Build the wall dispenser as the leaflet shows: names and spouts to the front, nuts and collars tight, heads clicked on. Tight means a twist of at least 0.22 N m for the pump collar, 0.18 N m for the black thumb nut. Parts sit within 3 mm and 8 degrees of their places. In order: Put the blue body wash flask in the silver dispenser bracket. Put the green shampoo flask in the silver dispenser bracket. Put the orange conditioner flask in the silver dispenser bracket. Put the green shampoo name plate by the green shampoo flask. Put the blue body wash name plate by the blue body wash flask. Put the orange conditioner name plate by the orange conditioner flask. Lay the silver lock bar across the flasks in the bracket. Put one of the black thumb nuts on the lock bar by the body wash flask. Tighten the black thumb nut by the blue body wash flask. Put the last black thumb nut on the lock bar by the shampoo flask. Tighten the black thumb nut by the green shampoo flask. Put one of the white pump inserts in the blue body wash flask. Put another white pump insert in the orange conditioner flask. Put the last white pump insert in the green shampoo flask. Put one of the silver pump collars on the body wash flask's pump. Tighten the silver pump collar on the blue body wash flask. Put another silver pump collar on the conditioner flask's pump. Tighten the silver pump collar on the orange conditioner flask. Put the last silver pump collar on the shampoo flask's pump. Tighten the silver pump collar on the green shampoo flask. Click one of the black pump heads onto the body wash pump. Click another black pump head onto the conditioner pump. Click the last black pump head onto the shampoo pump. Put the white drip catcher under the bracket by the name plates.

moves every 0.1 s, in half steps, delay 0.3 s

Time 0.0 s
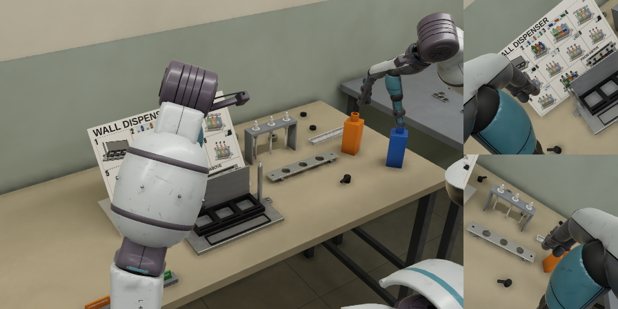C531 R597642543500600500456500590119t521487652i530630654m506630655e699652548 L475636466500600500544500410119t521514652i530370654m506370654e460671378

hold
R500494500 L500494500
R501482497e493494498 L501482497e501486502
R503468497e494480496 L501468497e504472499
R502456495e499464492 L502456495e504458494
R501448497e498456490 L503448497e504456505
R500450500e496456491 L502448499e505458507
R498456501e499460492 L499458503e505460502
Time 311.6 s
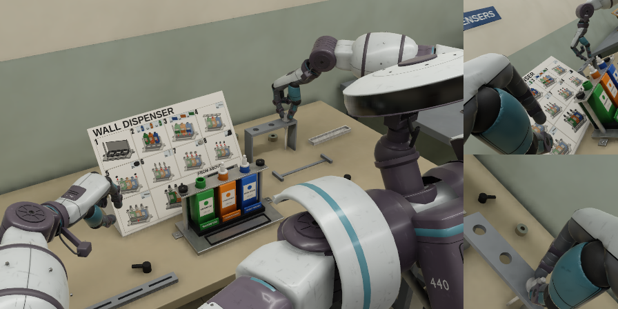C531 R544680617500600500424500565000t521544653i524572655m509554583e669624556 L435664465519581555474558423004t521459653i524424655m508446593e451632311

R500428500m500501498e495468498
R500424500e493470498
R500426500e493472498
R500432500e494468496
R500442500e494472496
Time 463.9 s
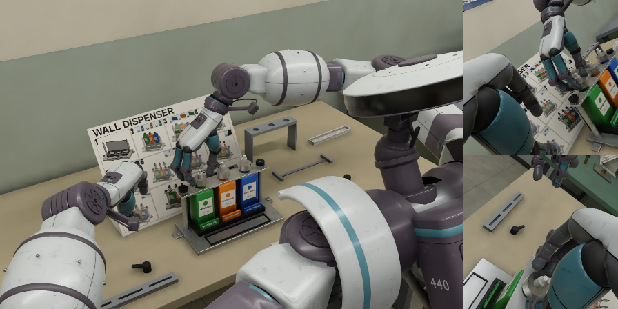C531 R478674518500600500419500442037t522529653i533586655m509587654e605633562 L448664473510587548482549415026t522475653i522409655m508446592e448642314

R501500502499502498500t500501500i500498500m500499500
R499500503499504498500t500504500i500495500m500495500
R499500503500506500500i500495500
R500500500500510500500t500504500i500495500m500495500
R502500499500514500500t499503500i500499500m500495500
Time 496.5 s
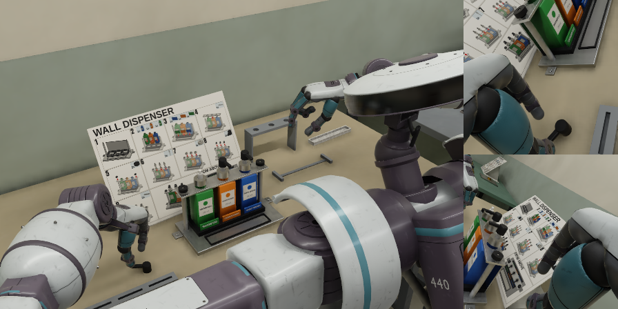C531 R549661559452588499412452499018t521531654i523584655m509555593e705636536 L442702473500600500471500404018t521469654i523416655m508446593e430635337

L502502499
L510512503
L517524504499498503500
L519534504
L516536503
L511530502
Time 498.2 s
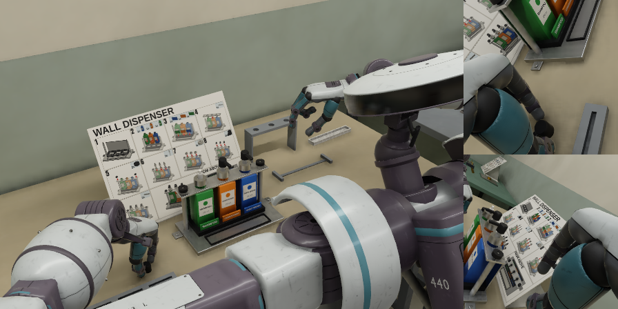C531 R549662559453588499412453499018t521531654i523584655m509555593e705636536 L447711474499600500472500404010t521464654i523419655m508446593e428635339

Lt501497499i501503499
Lt501491497i501509497m500500497
Lt502484495i503515495m500501496
Lt502482494i503517494
Lm500500496
L500498500i502517495m500500496
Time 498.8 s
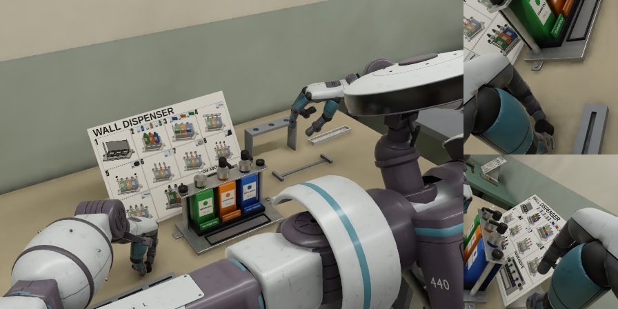C531 R549662559453588499412453499018t521531654i523584655m509555593e705636536 L446711474499600500472500404005t521460653i523423655m508446592e428635339

L500488500m500500496
L500478500m500500496
L500476500
L500480500m500500496
L500488500
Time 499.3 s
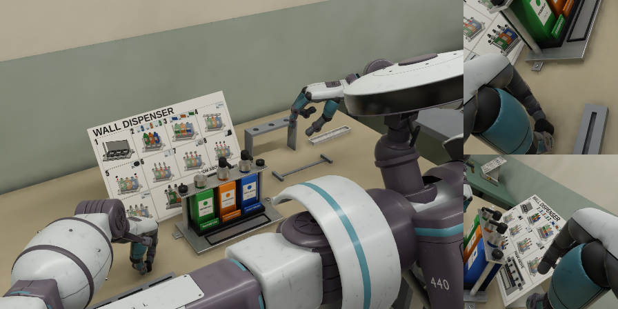C531 R549662559453588499412453499018t521531654i523584655m509555593e705636536 L446710474499600500472500404004t521459653i523423655m509447585e428635339

Lm500499497
hold
hold
L497486510500490500500t502484495m500499498
L494470519500478500500
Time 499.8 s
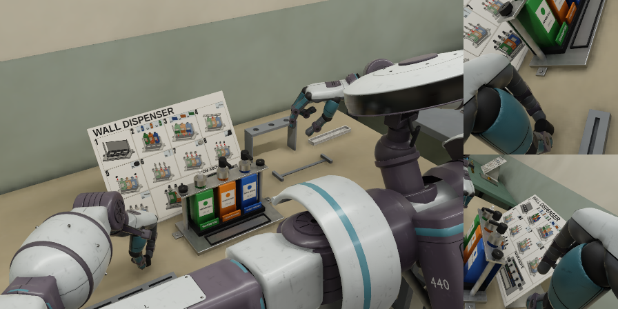C531 R549662559453588499412453499018t521531654i523584655m509555593e705636536 L447706474499600500472500404004t521459653i523423655m509445580e429635338

L492452529500466500500e492506512
L489438538500458500500e487508522
L488424547500448500500
L488418552500442500500
L488414554501440502500
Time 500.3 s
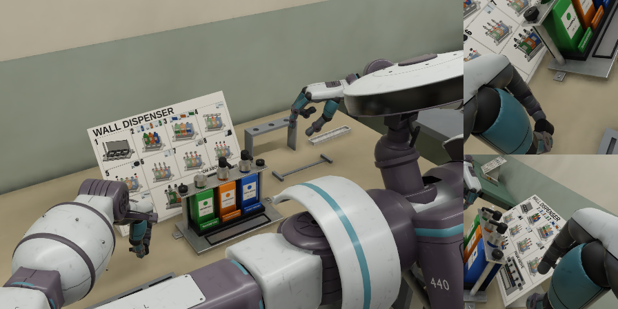C531 R549662559453588499412453499018t521531654i523584655m509555593e705636536 L445697479500600499495499400005t521459653i523423655m509444578e427635341

L488414554501440502500
L488414554501438502500
L493418554501438502500e464484612
L507428551498440501500e468474624
L522440547498440501500
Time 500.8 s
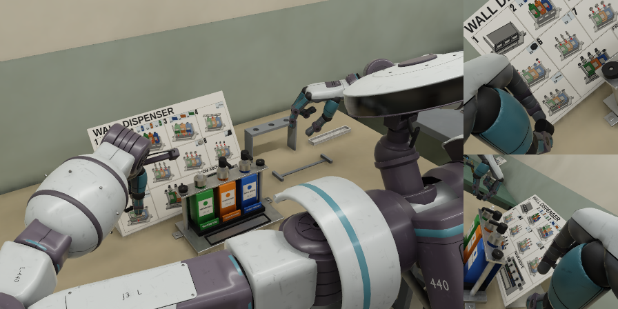C531 R549662559453588500412453499018t521531654i523584655m509555593e705636536 L441672495501600500553500415005t521459653i523423655m509444578e419634360

L542454542497440503500
L557466538497440503500
Re500500500 L576480535496440501500e501456656
L587492531496442501500e517432652
L582496524496450501500e525412621
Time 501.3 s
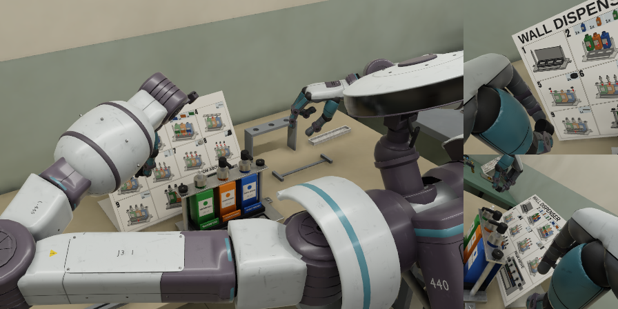C531 R549662559453588499412453499018t521531654i523584655m509555593e705636536 L448659505501600501588499452005t521459653i523423655m509444578e413628395

Re502494499 L569498519496460501500e533398592
L559498514496464501500e538400578
L559502514497464499500e545412579
L565510518497462499500e549424584
L558516517497466499500e547438574
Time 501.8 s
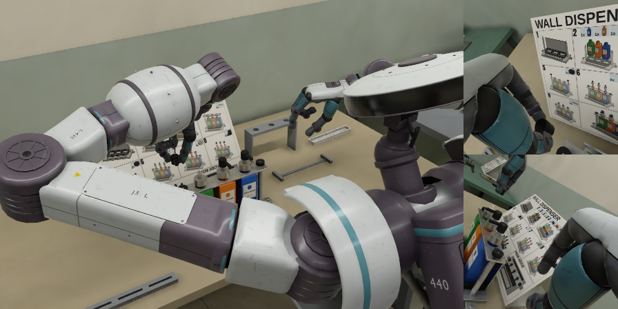C531 R549661559452588500412452499018t521531654i523584655m509555593e705635536 L467658512500600501600500495005t521459653i523423655m509444578e419605424

L538524511498478501500e532464550
L517524504498490501500e514488527
Le504500509
L499502498499500498500
hold
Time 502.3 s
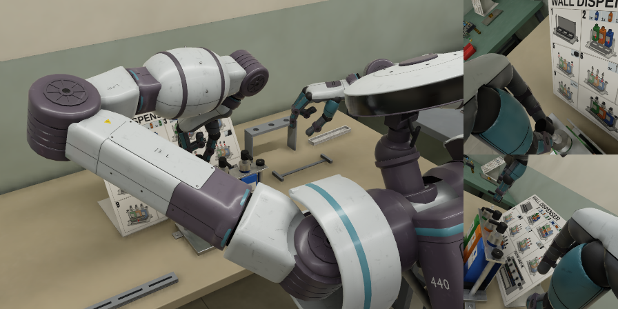C531 R549662559452588499412452499018t521531654i523584655m509555593e706635536 L479663515500600499598500520005t521459653i523423655m509444578e429593440

hold
hold
L499508498504496499500
L499516498506494500500
L499518498504494500500
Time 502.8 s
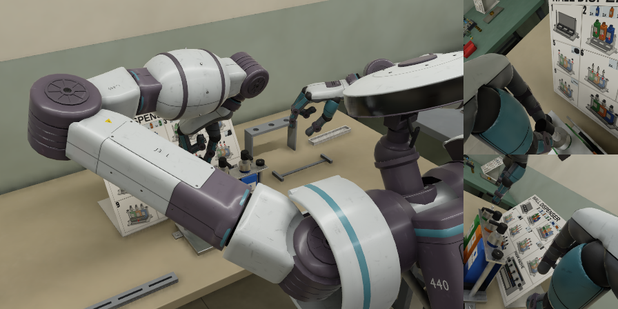C531 R549662559452588499412452499018t521531654i523584655m509555593e706635536 L479663515501600499598500520005t521459653i523423655m509444578e429593440

L499518498
L500516500
L500512500
L500510500
L500508500
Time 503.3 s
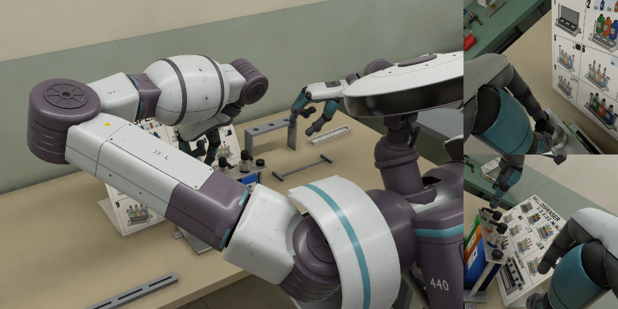C531 R549662559453588499412452499018t521531654i523584655m509555593e706635536 L479668514501600502597499524005t521459653i523423655m509444578e428595440

L500506500
hold
hold
L498500501
L500498500
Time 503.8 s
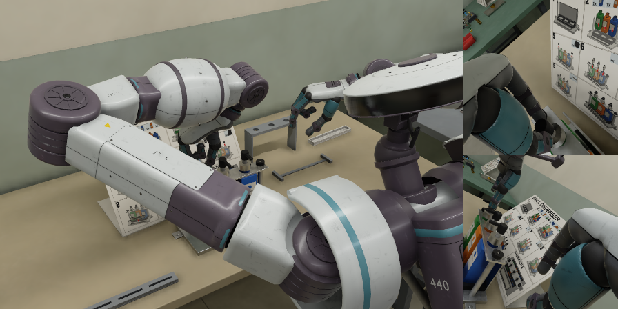C531 R549662559452588500412452499018t521531654i523584655m509555593e706635536 L479669514501600502597499524005t521459653i523423655m509444578e427596440

L500498500
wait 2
Lt501492498i501509498
Lt500499500i500501500
Lt500501500i500499500
hold
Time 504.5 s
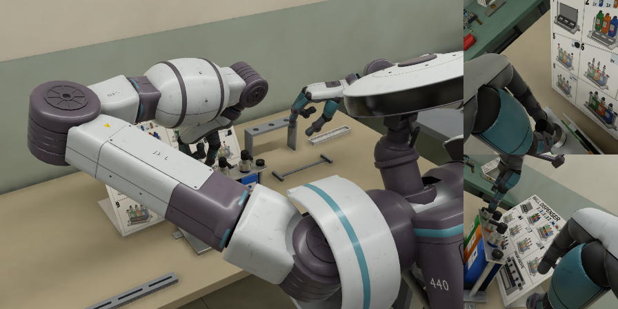C531 R549662559453588499412453499018t521531654i523584655m509555593e706635536 L479669514501600502597499524005t521459653i523423655m509444578e428596440

Lt500500499i500499500
Lt500501500
Lt500505500i499495500m500500501
Lt501508500i499493499m500500502
Li499495499m500501508
Lt501503500i500498500m500500507
Lt500501500m500500507
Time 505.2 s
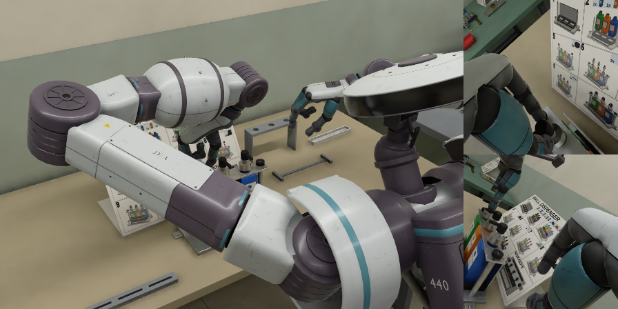C531 R549662559452588499412452499018t521531654i523584655m509555593e706635536 L479668514501600502597499524014t521466653i523417655m509445579e427596440

Lm500500503
Lm500500503
Lm500500503
hold
Lm500500503
hold
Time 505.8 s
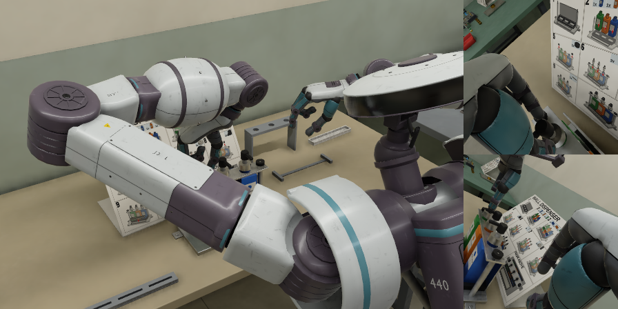C531 R549662559452588499412452499018t521531654i523584655m509555593e706635536 L479668514501600502597499524019t522469653i523415655m509445589e427596440

Lm500500502
L500490500
L500470500m500500501
L495454498504510499500
L486452492508526499500e485486444
L475460486511542500500e472498416
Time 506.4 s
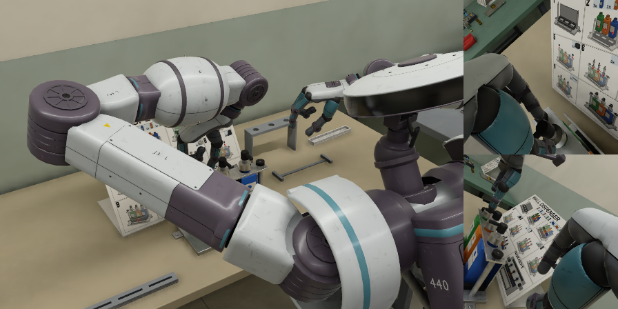C531 R549662559453588499412453499018t521531654i523584655m509555593e706635536 L479666514501600502597499524019t522469653i523415655m509445592e428595439

L468470482514554503500e463520396
L465480481517560504500e458538377
L465486481519562504500e457568369
L465488481519560506500e460590367
L461492481520560507500e472602365
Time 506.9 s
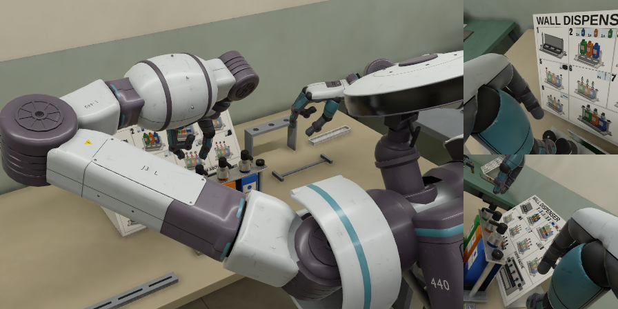C531 R549662559452588499412452499018t521531654i523584655m509555593e706635536 L472656512502599512599500483018t522469653i523415655m509446593e421597417

L461496481519560510500
L460502479519560510500
L462506480521560511500
L463512482522558513500
L465518481523558515500
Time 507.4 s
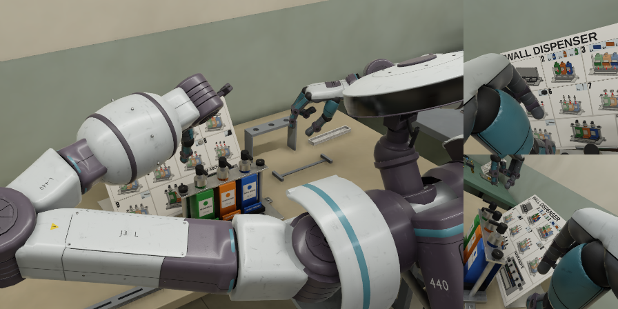C531 R549662559452588499412452499018t521531654i523584655m509555593e706635536 L463654507505597524574513434018t522469653i523415655m509446593e415620381

L466524483521558516500
L468526484521556516500
L473524485521552516500
L473522487519548516500
L477522490516542515500
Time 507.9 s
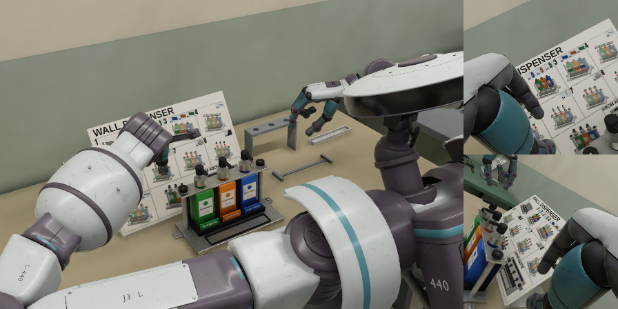C531 R549662559452588499412452499018t521531654i523584655m509555593e706635536 L455658503508592538527535410018t522469653i523415655m509446593e422635351

L477520491516536513500
L483516494512528510500
L488512496509522507500e506510493
L493508498504512505500e502510499
hold
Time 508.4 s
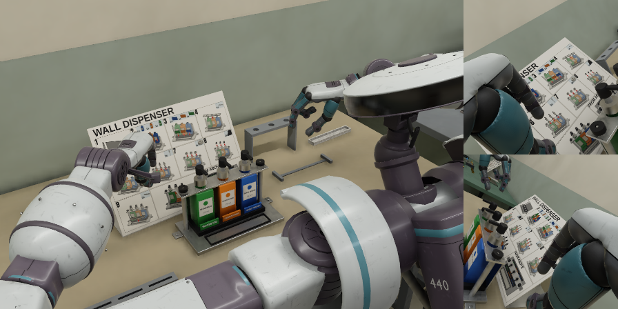C531 R549662559452588499412452499018t521531654i523584655m509555593e706635536 L449663501510587548488549414018t522469653i523415655m509446593e428639340

L500500500500502500500
hold
L500500500
hold
B494503500
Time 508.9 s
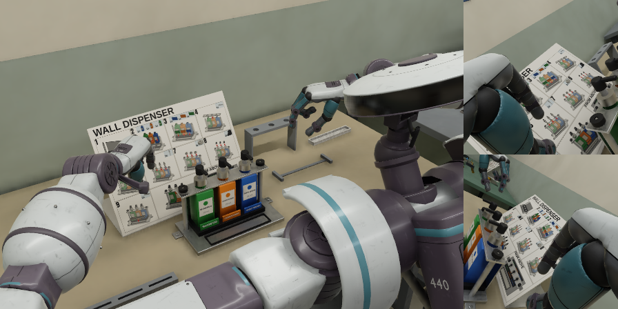C531 R549662559452588499412452499018t521531654i523584655m509555593e706635536 L448664501511586549482550416018t522469653i523415655m509446593e428640340

B481510500
B467517500
B457522500
B455523500
B460521500
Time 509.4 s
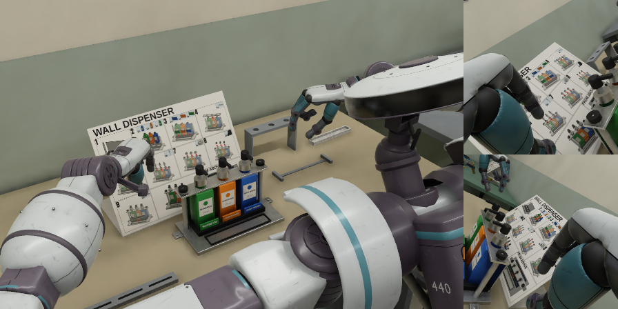C531 R549663553452588499412452499018t521531654i523584655m509555593e705635528 L448664494511587548482550415018t522469653i523415655m509446593e427640332

B471515500
B486507500
R499506509498500501500
hold
hold
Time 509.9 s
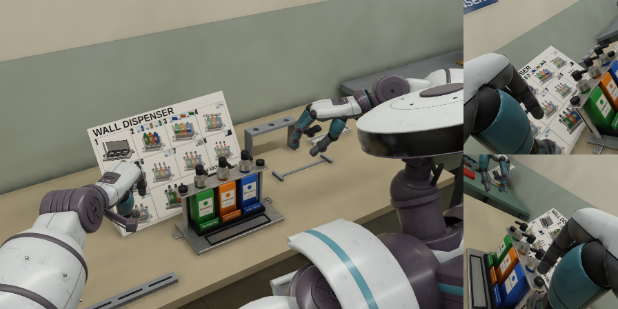C531 R548661529453588500412453498018t521531654i523584655m509555593e705635507 L448663471511586550482551416018t522469653i523415655m509446593e427640311

hold
R500496496
hold
hold
hold
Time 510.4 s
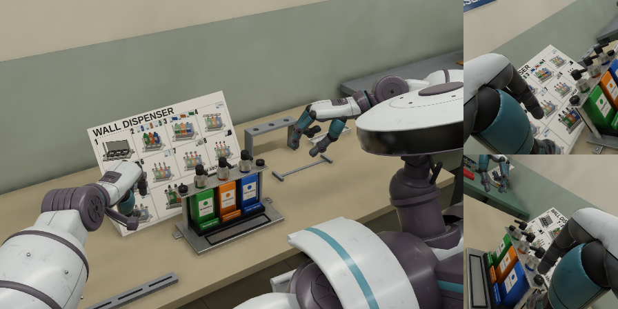C531 R548661531452588499412452499018t521531654i523584655m509555593e705635508 L448664473511586549482550416018t522469653i523415655m509446593e427640312

hold
R506504517497504497500i500501500
R515512539496510495500t500497500i499504500
R522522564493516492500t500495500i499506500
R529528583491520488500
